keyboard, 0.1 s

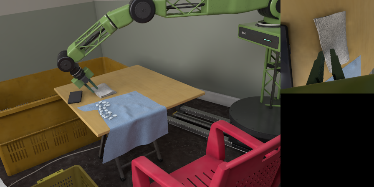R -304 553 1333, 46 85 27, 73 -53 43, 18. Camera 1091, -4 41 91, 100 9 0

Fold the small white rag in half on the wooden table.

> a5 r6 s2 z6
